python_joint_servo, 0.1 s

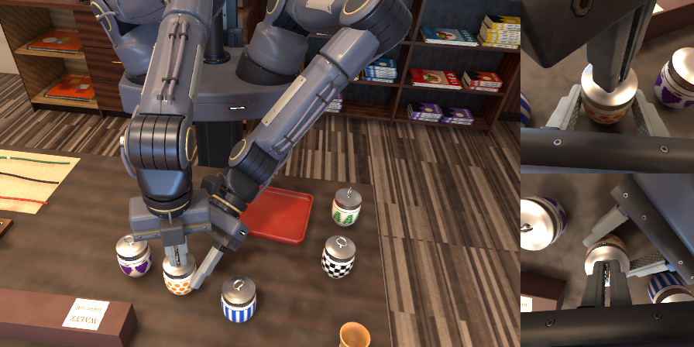R joints -39 85 -66 54 50 71 165, 617 -42 858, 0 -1 -100, -16 99 -1, 5. L joints 10 73 24 91 -6 -20 -53, 613 -38 815, 62 -55 -56, -67 -74 0, 54. Torso joints 532. Camera 1036 54 1371, -77 6 -63, 6 100 3
right.servo_j([-0.674, 1.485, -1.158, 0.939, 0.880, 1.244, 2.885])
right.gripper.move(0.005)
left.servo_j([0.169, 1.271, 0.427, 1.597, -0.110, -0.350, -0.923])
left.gripper.move(0.054)
torso.move(0.532)

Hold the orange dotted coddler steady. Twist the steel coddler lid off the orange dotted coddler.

right.servo_j([-0.641, 1.490, -1.079, 0.923, 0.813, 1.209, 2.503])
right.gripper.move(0.000)
left.servo_j([0.167, 1.274, 0.428, 1.590, -0.110, -0.345, -0.922])
left.gripper.move(0.044)
torso.move(0.530)
